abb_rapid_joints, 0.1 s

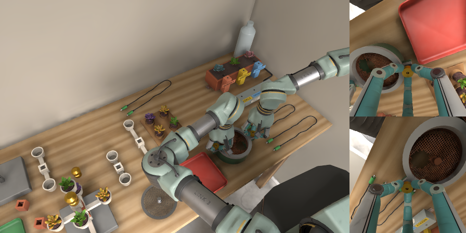R joints 105 20 -121 106 -103 72 -135, 463 -79 77, 0 0 -100, 97 26 0, 20, tips 0 -19 147, 15 8 146, -15 9 146. L joints 74 26 -78 105 -145 121 140, 467 88 77, 0 0 -100, -26 97 0, 19, tips 0 17 147, 14 -9 146, -17 -9 146. Torso joints 368. Base. Camera 94 461 918, 54 -27 -80, -41 -91 3
T_ROB_R: MoveAbsJ [104.7,19.8,-121.5,105.6,-102.8,72.1,-135.0], vmax, fine, tool0;
T_ROB_R: g_MoveTo 19.5;
T_ROB_R: Set_thumb [0.0,-18.8,146.6];
T_ROB_R: Set_index [14.9,8.0,145.9];
T_ROB_R: Set_middle [-15.1,9.0,145.8];
T_ROB_L: MoveAbsJ [74.0,26.0,-78.3,105.2,-144.6,121.1,140.4], vmax, fine, tool0;
T_ROB_L: g_MoveTo 19.5;
T_ROB_L: Set_thumb [0.0,16.5,146.6];
T_ROB_L: Set_index [14.4,-9.3,146.4];
T_ROB_L: Set_middle [-17.0,-9.5,146.2];
Set_torso [367.7];
Set_base [0.0,0.0,0.0];

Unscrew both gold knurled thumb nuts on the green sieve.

T_ROB_R: MoveAbsJ [104.8,19.7,-121.6,105.7,-103.2,72.2,-133.7], vmax, fine, tool0;
T_ROB_R: g_MoveTo 4.5;
T_ROB_R: Set_thumb [0.0,-9.8,142.6];
T_ROB_R: Set_index [8.9,1.0,141.9];
T_ROB_R: Set_middle [-10.1,4.0,142.8];
T_ROB_L: MoveAbsJ [74.3,26.2,-78.5,105.2,-144.2,120.8,139.0], vmax, fine, tool0;
T_ROB_L: g_MoveTo 4.0;
T_ROB_L: Set_thumb [0.0,10.5,143.6];
T_ROB_L: Set_index [5.4,-5.3,142.4];
T_ROB_L: Set_middle [-7.0,-3.5,141.2];
